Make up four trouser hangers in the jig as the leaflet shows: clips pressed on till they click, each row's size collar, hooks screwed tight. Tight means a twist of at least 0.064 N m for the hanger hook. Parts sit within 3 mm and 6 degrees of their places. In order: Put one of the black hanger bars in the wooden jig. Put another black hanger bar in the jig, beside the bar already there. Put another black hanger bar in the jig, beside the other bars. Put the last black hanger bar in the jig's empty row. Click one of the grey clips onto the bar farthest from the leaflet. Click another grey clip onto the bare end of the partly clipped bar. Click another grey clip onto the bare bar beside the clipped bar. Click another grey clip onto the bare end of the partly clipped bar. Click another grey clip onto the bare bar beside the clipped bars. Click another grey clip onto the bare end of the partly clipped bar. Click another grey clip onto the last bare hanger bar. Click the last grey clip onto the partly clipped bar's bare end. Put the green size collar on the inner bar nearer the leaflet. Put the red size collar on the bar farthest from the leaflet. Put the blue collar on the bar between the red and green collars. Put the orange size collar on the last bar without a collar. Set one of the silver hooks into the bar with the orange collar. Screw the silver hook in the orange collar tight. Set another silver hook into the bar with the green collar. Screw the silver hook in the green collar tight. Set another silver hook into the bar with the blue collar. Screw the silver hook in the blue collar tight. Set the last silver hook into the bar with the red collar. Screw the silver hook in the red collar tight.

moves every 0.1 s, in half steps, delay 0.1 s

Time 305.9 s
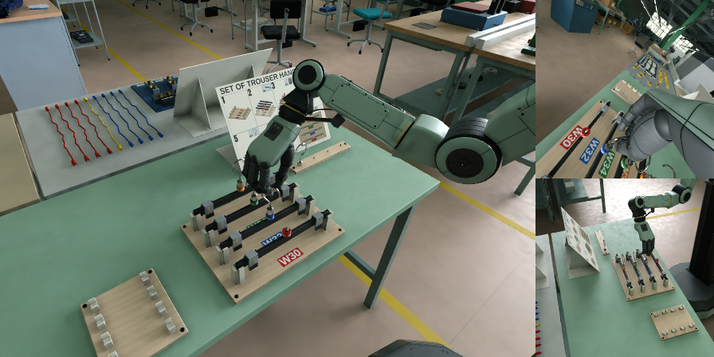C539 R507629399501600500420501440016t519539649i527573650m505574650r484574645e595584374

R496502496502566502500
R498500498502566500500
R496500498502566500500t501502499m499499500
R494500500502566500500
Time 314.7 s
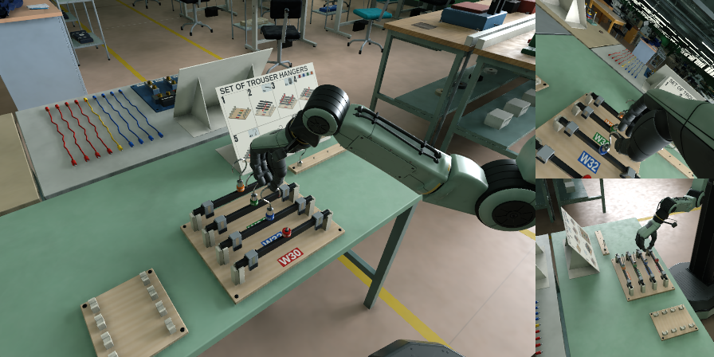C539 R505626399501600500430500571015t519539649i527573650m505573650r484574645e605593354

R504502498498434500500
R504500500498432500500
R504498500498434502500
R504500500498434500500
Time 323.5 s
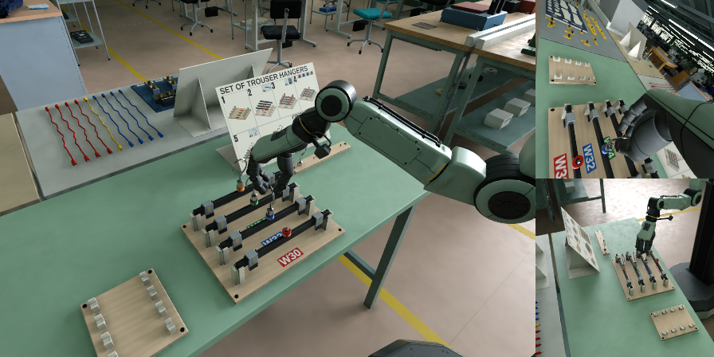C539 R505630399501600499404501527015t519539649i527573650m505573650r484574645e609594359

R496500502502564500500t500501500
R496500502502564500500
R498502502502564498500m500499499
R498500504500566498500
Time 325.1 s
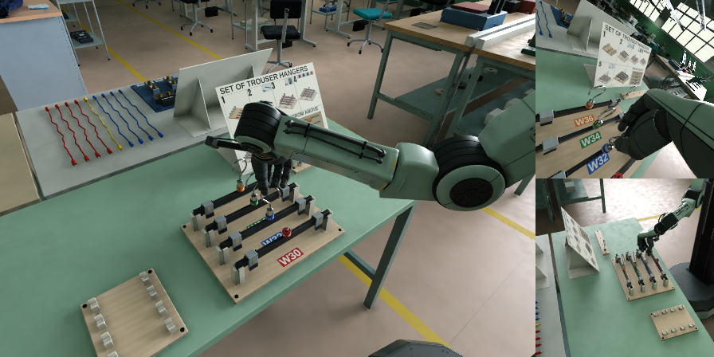C539 R504629401500600499519501598013t519541649i527573650m505572650r484574645e586584353

R502484496500434500500
R500488496500432500500
R500494496500432502500
R502498496500434502500
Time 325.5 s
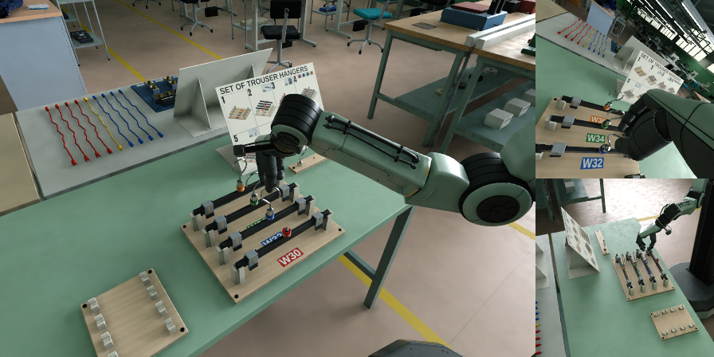C539 R504626400501600500473501596014t519540649i527573650m505573650r484574645e595589353

R504500496500434502500
R504500498500434502500
R502502498498436500500
R502502498498434500500
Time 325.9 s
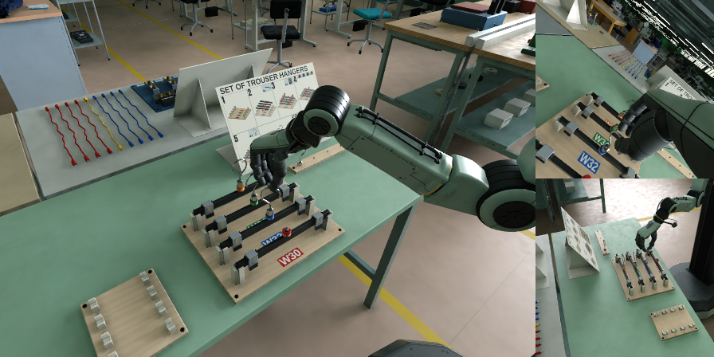C539 R505626399500600500430500571014t519540649i527573650m505573650r484574645e606593354

R502502498498434502500
R504500500498434502500
R504500500500434500500
R504500500498434500500
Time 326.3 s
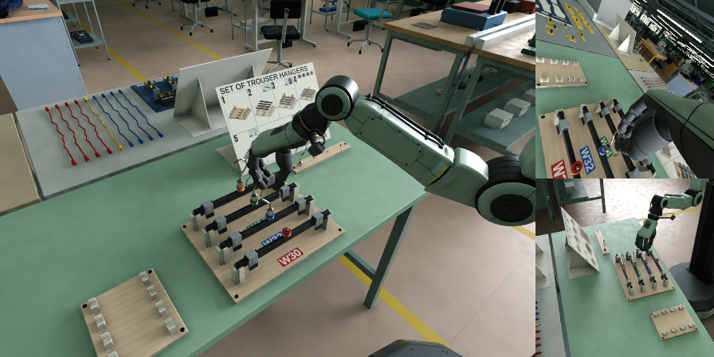C539 R505626399501600501404500527014t519540649i527573650m505573650r484574645e609594357

R504500500498434500500
R504500502498434500500
R504500502498434500500
R504500502498434500500
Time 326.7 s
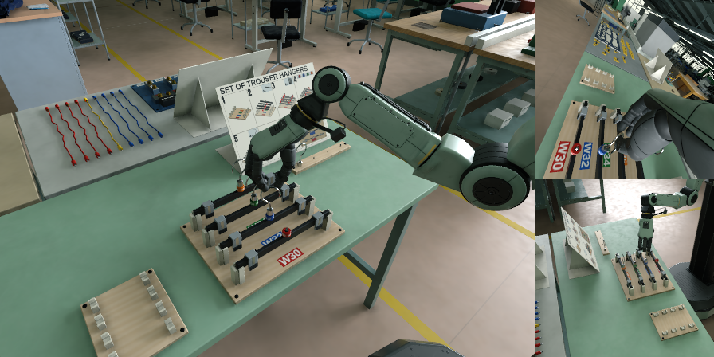C539 R506626399500600501403500477014t519540649i527573650m505573650r484574645e605591364

R504500502498434498500
R504500502498434498500
R502500502498434498500
R502502504498434498500
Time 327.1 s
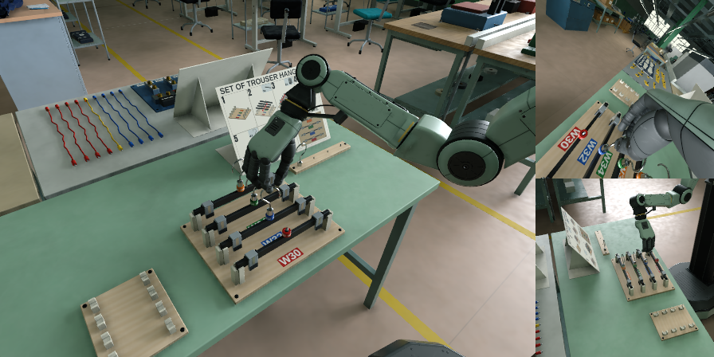C539 R507626399500600501431501427014t519540649i527573650m505573650r484574645e593583375

R502508504498434498500
R502514504498434498500
R502510502500454498500
R500504500500482500500
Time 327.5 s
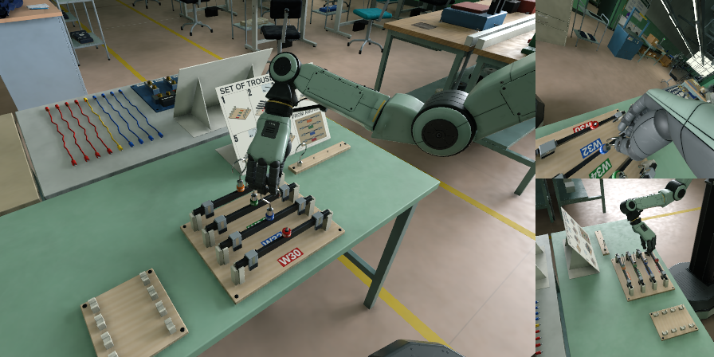C539 R507628400500600500468500405014t519540649i527573650m505573650r484574645e584574381

R502500498
R502498500
hold
hold
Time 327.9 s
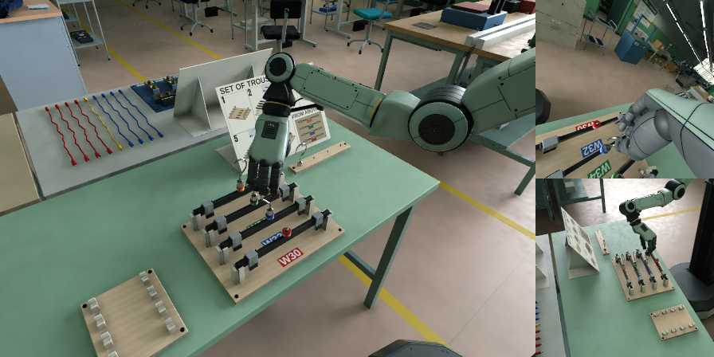C539 R508629400500600500471500404014t519540649i527573650m505573650r484574645e582572382

hold
R498500502
hold
hold
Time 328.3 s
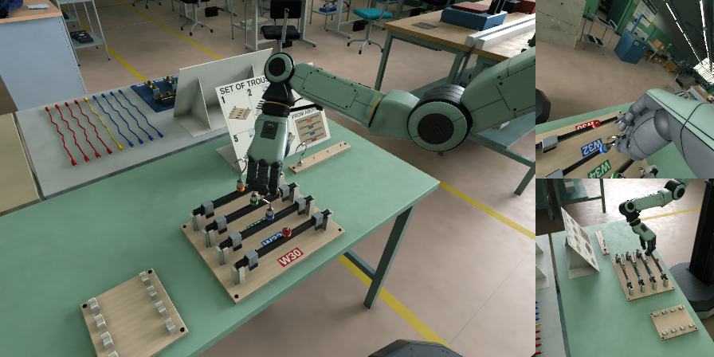C539 R507629400500600500471500404014t519540649i527573650m505573650r484574645e582572382

hold
R500506498500528500500
R498510496500558500500
R500508494500570500500
R500502496500570500500
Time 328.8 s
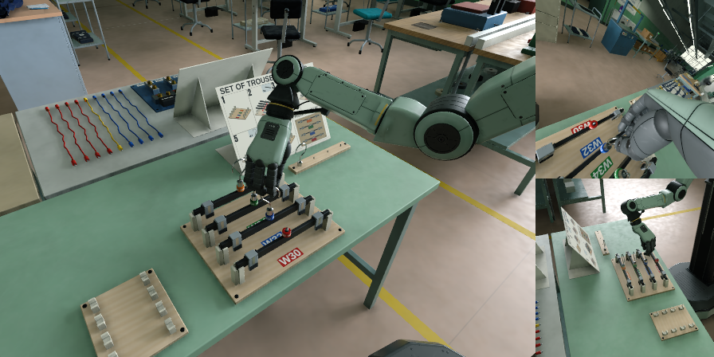C539 R507630400500600500451500413014t519539649i527573650m505573650r484574645e587577380

R498502496500568500500
R496502498500568500500
R496502498500570500500
R496500498502570502500
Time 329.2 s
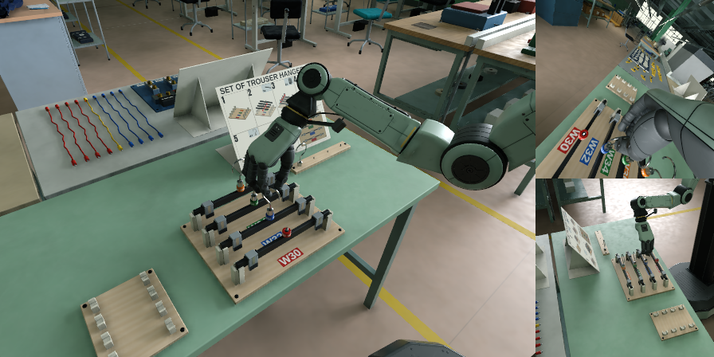C539 R506630399501600500414501450015t519539649i527573650m505573650r484574645e599587371

R496500498502568502500
R496500498500568500500t501501499
R496502498500566500500m500499500
R496502500502564500500
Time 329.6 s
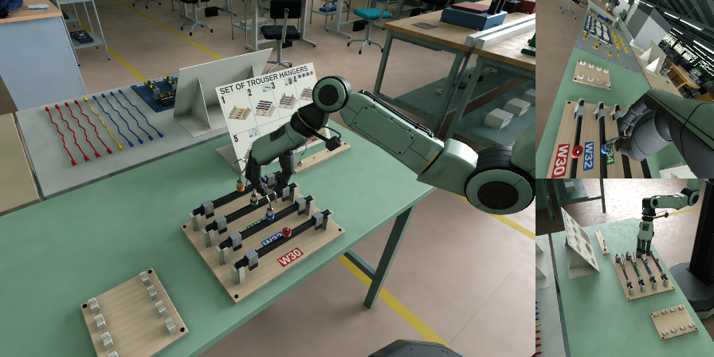C539 R506630399501600499400501501015t519539649i527573650m505573650r484574645e607592362

R496500500502562500500
R496500500502562500500
R496500502502564500500
R496500502502566500500
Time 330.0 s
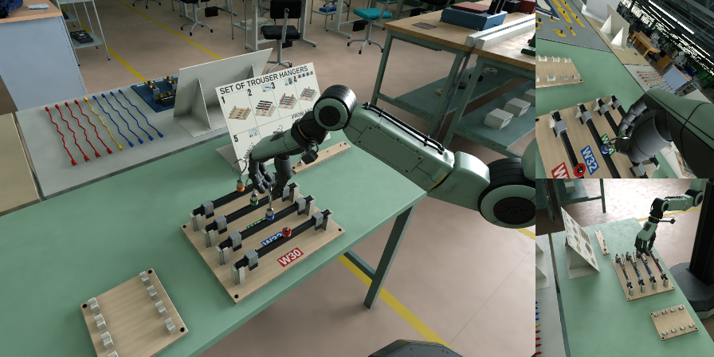C539 R505630399500600499412501547015t520539648i527573650m505573650r484574645e610594356

R496500502502566498500t500501500
R496500502502568498500
R496500502500568498500t500501501
R498500502500568498500m499499500
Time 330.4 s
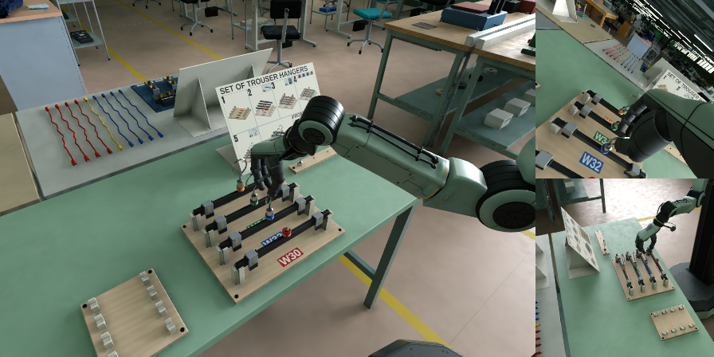C539 R504630400500600499447500585015t519539648i527573650m505573650r484574645e604593353

R498500504502564498500t501502500
R498500504502558498500
R500502502500550498500t503503499
R500502502500542498500t503504499m500497499
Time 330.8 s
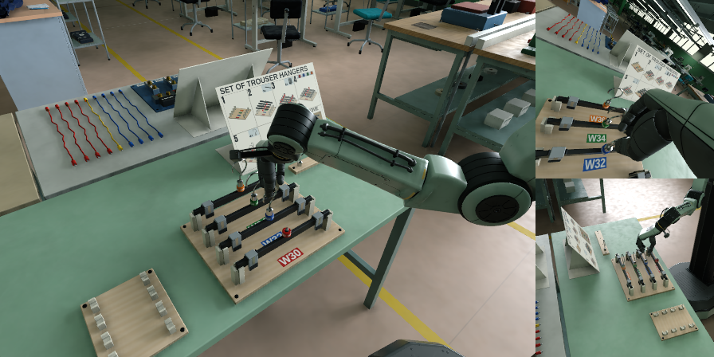C539 R504630401499600500492500600017t517538649i527573650m504574651r484574645e593588353

R500502502500534498500t504505499m501497499
R500500502500526498500m501496499
R500502500500518500500t505506499
R500502500500510500500t506507499m500495498
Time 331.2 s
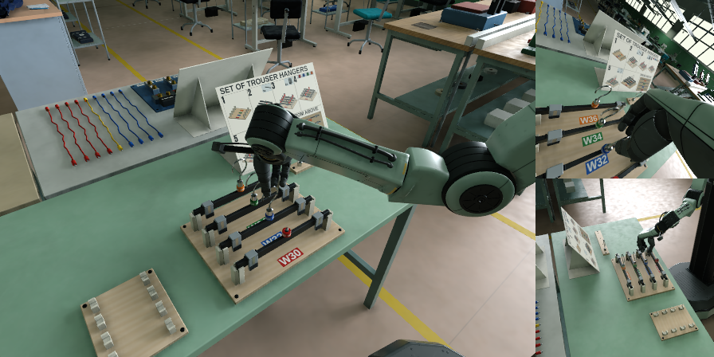C539 R504630401500600500520500598019t516536649i527573650m506575651r484574645e585583353

Rt507508499m500494498
Rt508508499m500493497
Rt509509498m499493497
R500502500500488500500t509506498i500503500m499496497r500503500
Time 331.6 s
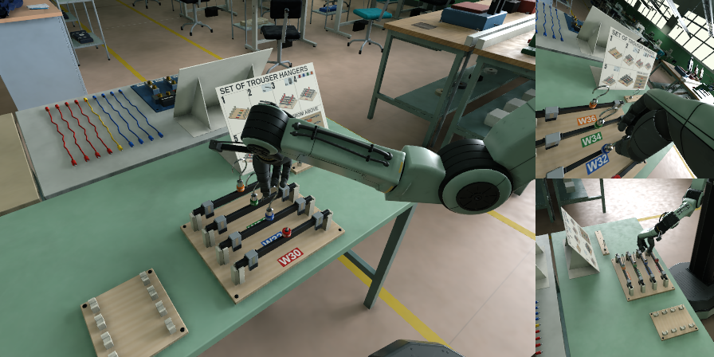C539 R504630401500600500523500597019t516536649i527573650m506575651r484574645e585583353

R500502498500466500500t510502498i500507500m499500497r500506500
R502500496498450500500t509497499i500510500m499504497r500510500
R502496496500442500500t507492499i500510500m499506497r500510500
R500484498500452500500t501490500m500509500
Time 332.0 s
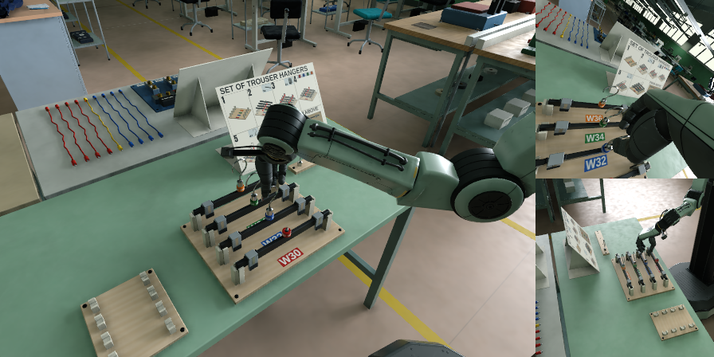C539 R504630400500600500488500599027t526535648i527582650m504579648r484583645e594589353

R500466500500478500500t495492501m501507502
R503462514500492502500t494496501
R511472534502492502500
R524490561502488502500
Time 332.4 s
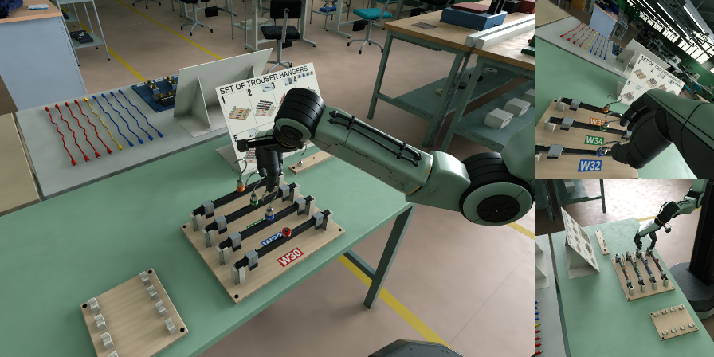C539 R504624402500600500476500597040t521527649i527585650m505586650r484586645e596589353

R535508587502482502500t499500500
R540522602504480502500
R540528607506480502500
R540532605504480502500
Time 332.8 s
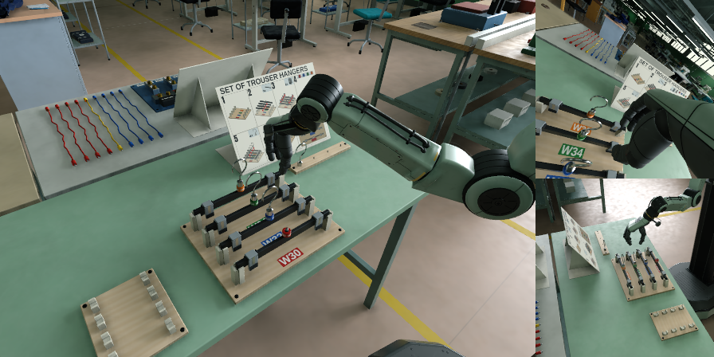C539 R513627425499600502461497592040t520527649i527585650m505586650r484586645e604592360

R540534605504482504500
R540536605506482504500
R542536608506484502500
R542536608504486502500
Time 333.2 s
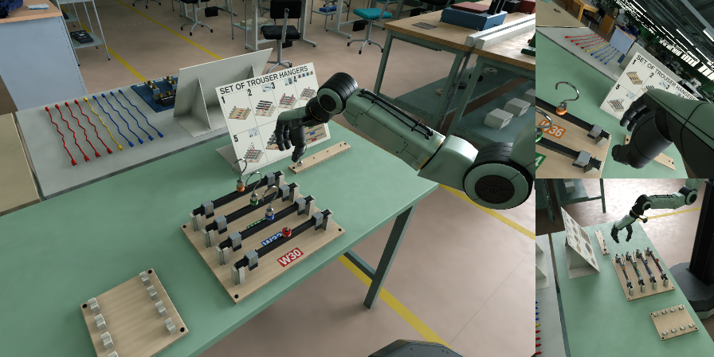C539 R521634445497600504450495586040t520527649i527585650m505586650r484586645e608592366

R540536607504486502500
R538534601504488502500
R537528595504492502500
R529522579
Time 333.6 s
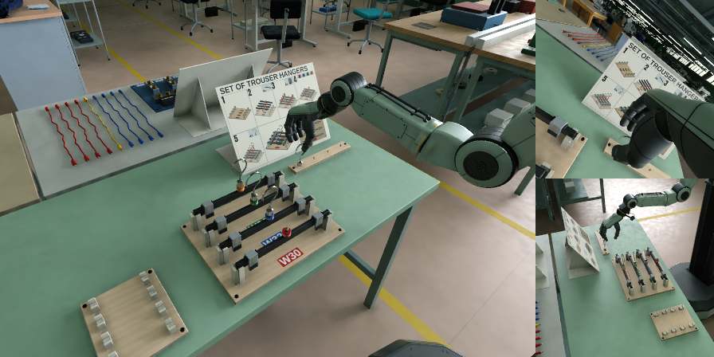C539 R530641469496600505441493581040t520527649i527585650m505586650r484586645e609589377

R520514555
R511508528502500500500
R504502508
hold
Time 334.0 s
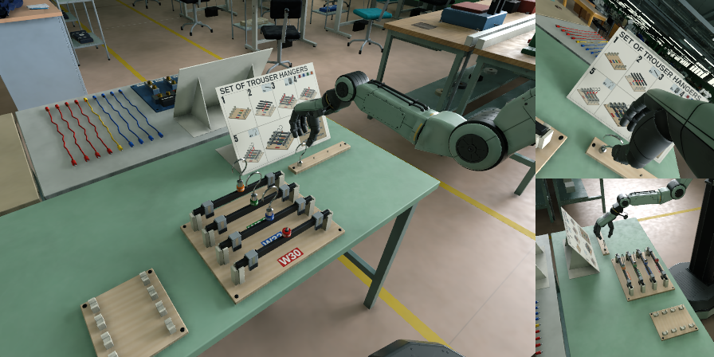C539 R534644479495600506440492580040t520527649i527585650m505586650r484586645e609585385

hold
hold
hold
R496522506t500504500i500496500m500497500r500497500
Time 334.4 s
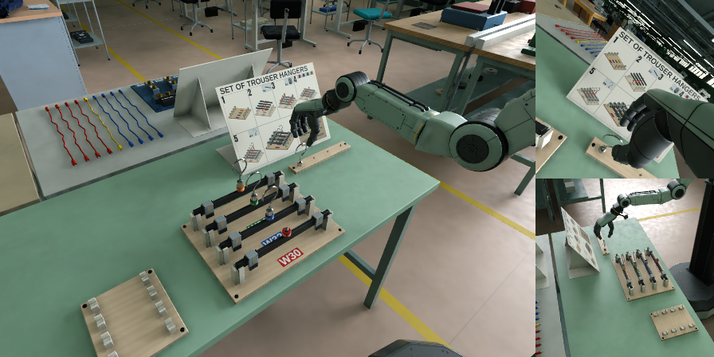C539 R534644479495600506440492580040t520527649i527585650m505586650r484586645e609585384

R494546508502498502500t500505500i500494500m500495500r500495500
R496572506t500505500
R498586502t500504500i500494500m500495500r500495500
R500578500t500504500i500494500m500495500r500495500
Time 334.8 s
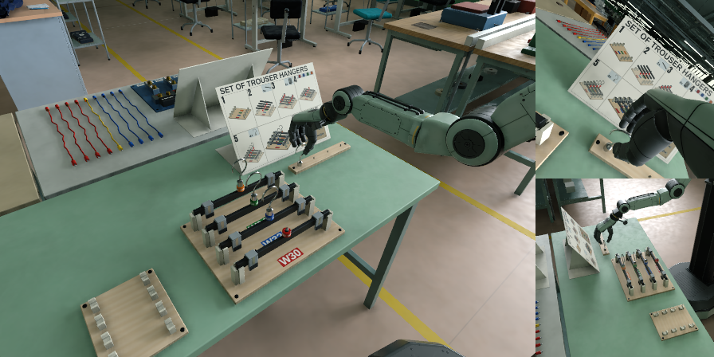C539 R533656480495600507440491579030t520532649i527580650m505581650r484581645e607584387

R500560498t499504500i500494500m500495500r500495500
R500540500t499504500i500494500m500495500r500495500
R502526498t500504500i500494500m500495500r500495500
Rt500504500i500494500m500495500r500495500
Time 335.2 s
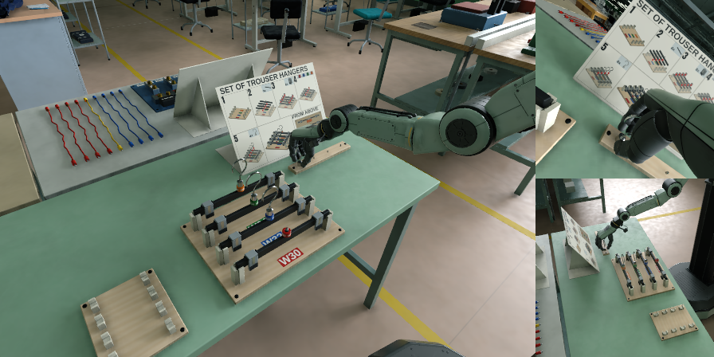C539 R533668480494600507440491579019t519536649i527572650m506575650r484575645e605581391

R500502500t500505500i500494500m500495500r500495500
Rt500505500i500494500m500495500r500495500
Rt500499500i500499499m500495500r500495500
Rt500499500m500495500r500495500
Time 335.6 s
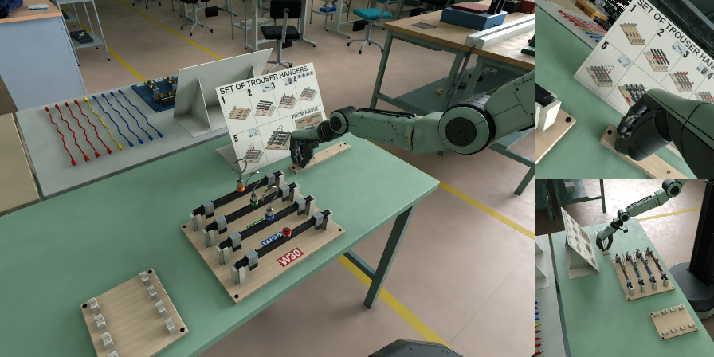C539 R533669480494600507440491579010t519539649i527568651m506569650r484569645e604580391

Rt500503499i500496499m499500500r500495500
Rt501509498i500493499m500500499r500494500
Rt501513497i500491498m500500499
Rt501510498i499493498
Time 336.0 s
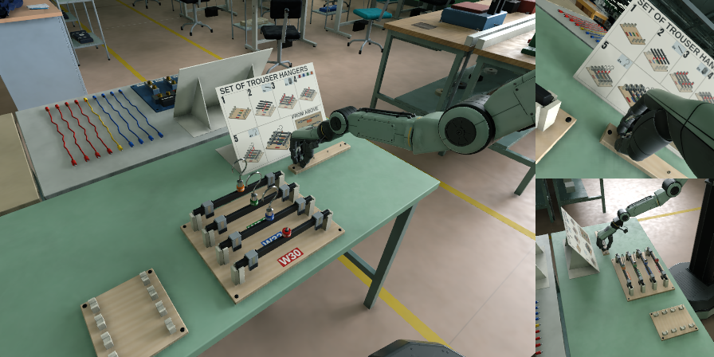C539 R533669480494600507440491579009t519540649i528567651m505568650r484563646e604580391

Rm500498499
Rt501509497i499492497
Rt502510497m500497498
Ri500491497
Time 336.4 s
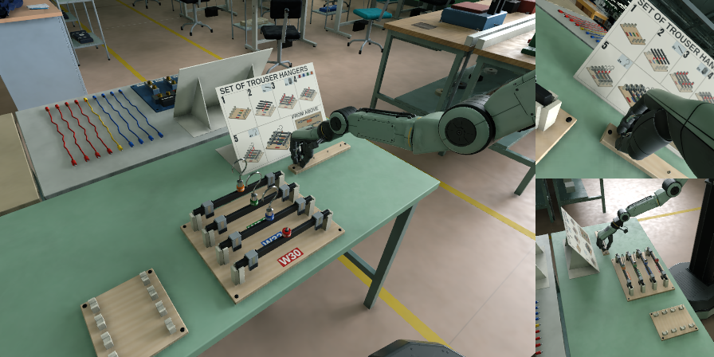C539 R533669480494600507440491579008t519541649i527567651m505568650r484561645e604580391

hold
hold
Rt501511497
hold
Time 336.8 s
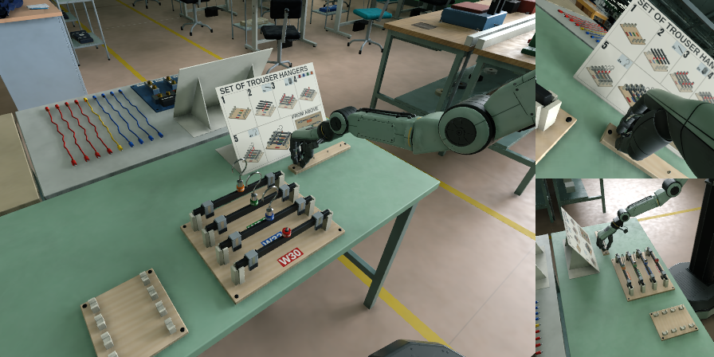C539 R533669480494600507440491579007t519541649i528566651m505568649r484561645e604580391

R502500500
Rt502511497i499491497m501497499
hold
Rt502513497m500496499
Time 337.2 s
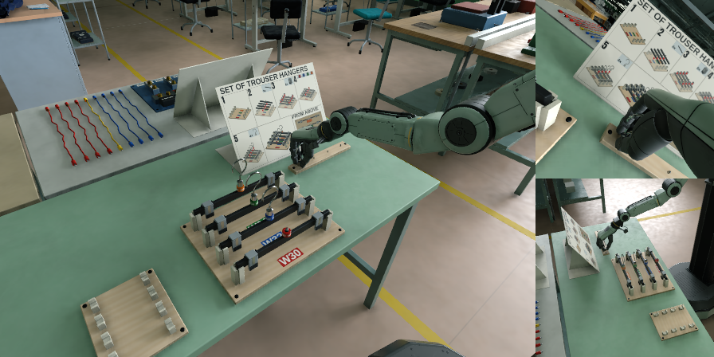C539 R533669480494600507440491579007t519541649i528566651m505568650r484561645e604580391

Rt502513496i499490496
R502492500
R502478500
R502464494
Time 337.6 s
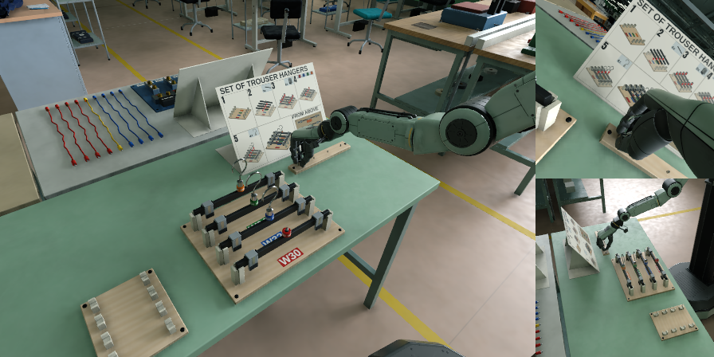C539 R533668480494600507440491579006t519542649i528566651m505568650r484561645e605581391

R505456484
R507458468
R512462452
R514468434
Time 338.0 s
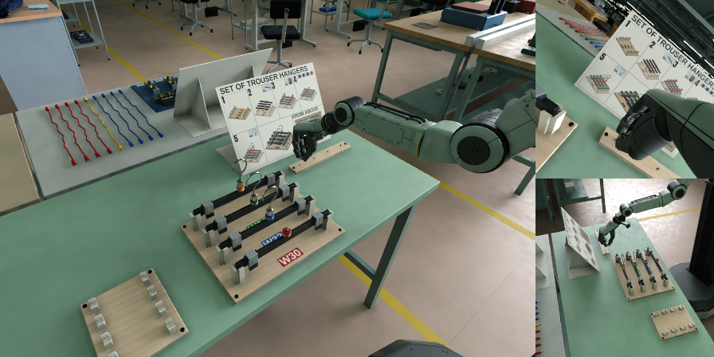C539 R535658474494600508440490579006t519542648i528566650m505568650r484561645e611588380

R515468420
R513468408
R512468396m501495498
R506468386
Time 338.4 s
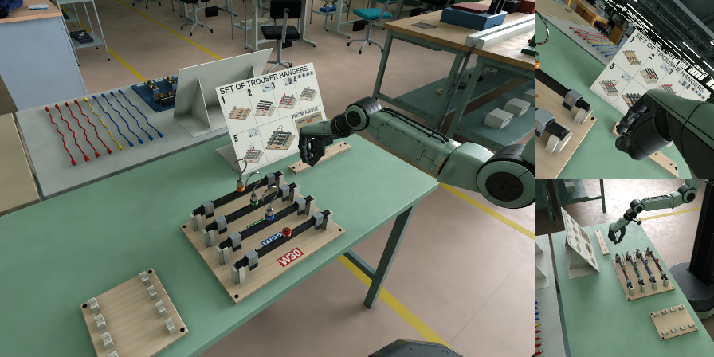C539 R538650454494599508440490579006t519542648i528566650m505568650r484561645e621596364

R498470382
R492472380
R484474379
R476478381
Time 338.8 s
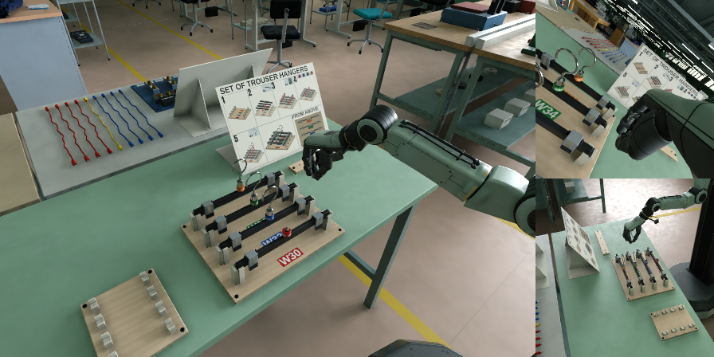C539 R537644431494599508440490579006t519542648i528566650m505568650r484561645e628598352

R468480383
R462482383
R454486384
R450492392
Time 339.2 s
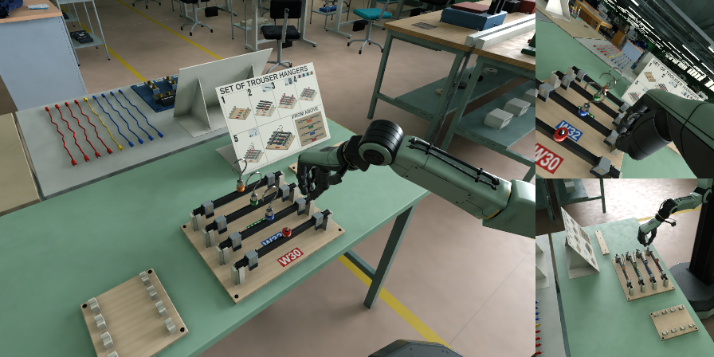C539 R530639405494599508440490580006t519542648i528566650m505568650r484561645e633599346

R447500402
R455510422
R470518453
R487520480
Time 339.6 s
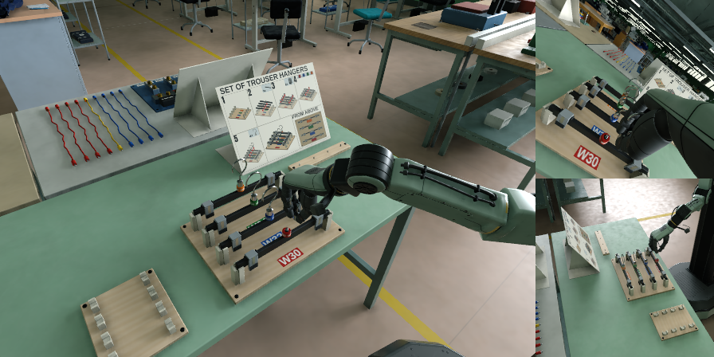C539 R520640386494600508440490579006t519542648i528566650m505568650r484561645e630599345

R496510494498498500500
R500502498
Rt502512497m501494497
hold
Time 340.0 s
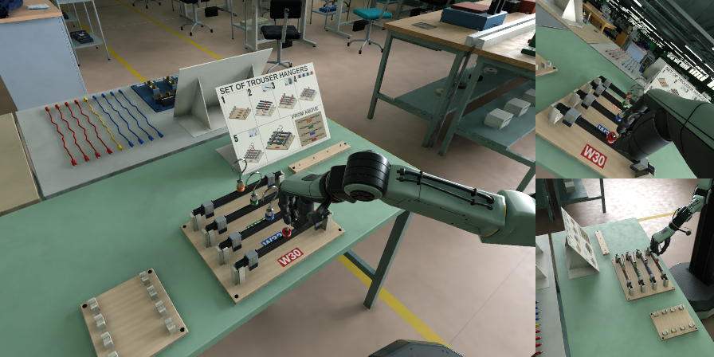C539 R520642384495600507440491579006t519542648i528566650m505568650r484561645e629599345

hold
R484510505500508500500
R472520509500514500500
R478520505500510500500
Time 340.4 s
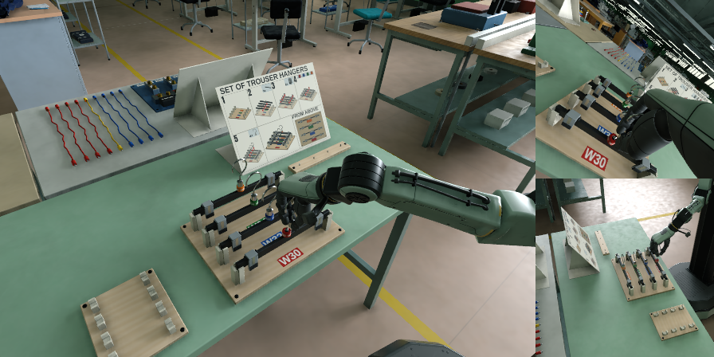C539 R516644385495600507444491582006t519541649i528565650m506568650r484561645e624598345

R492516502
R502514500
R504510500
R504510500
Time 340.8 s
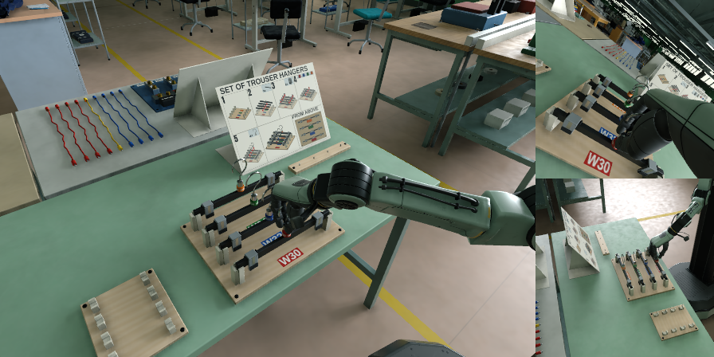C539 R515647386495600508445491583006t519541649i528565650m506568649r484561645e623598345

hold
hold
R506494500
R512480496
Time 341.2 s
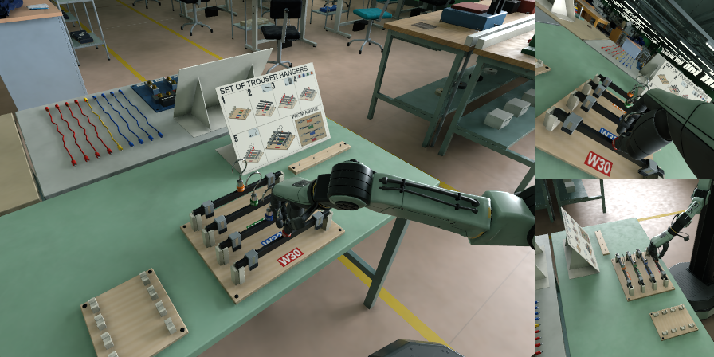C539 R515647385495600508445491583006t519541649i528565650m506567649r484561645e623598345

R516476495t502511497i499493498m500496498
R516480493t502509497i499494498
R510488494
hold
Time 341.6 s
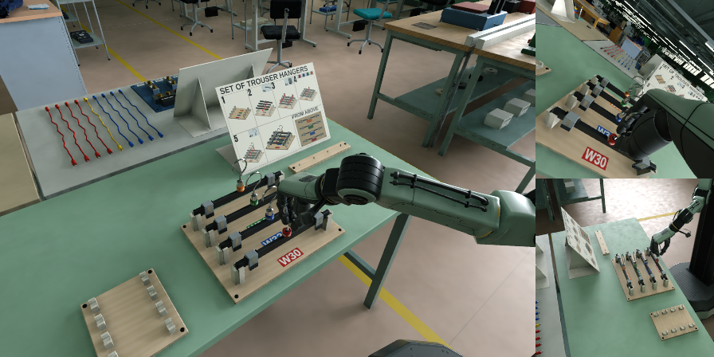C539 R518642384495600508445491583006t520541649i528566651m505568649r484561645e626599345

Rt501509498m500497499
hold
hold
hold
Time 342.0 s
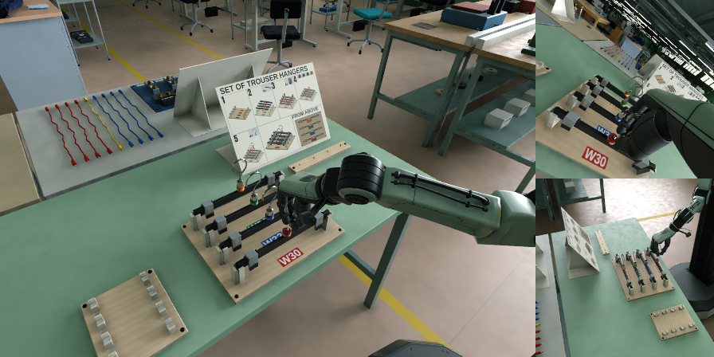C539 R518642384495600507445491583007t520541649i528565650m505568649r484561645e626599345

R492510508496500506500
R483522515492500512500
R488522514494500510500t501511497i499493498m501496498
R496516504t501512496i499492497
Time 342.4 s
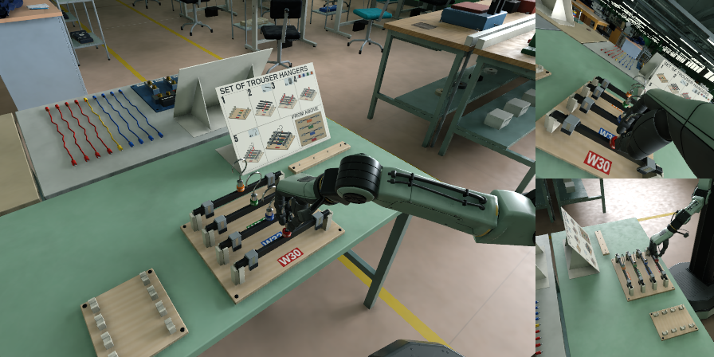C539 R516645386490599504446491583007t519541649i528565650m505568649r484561645e626599345

R500512500t501513496i499491497m501495498
R500510500
R500508500
hold
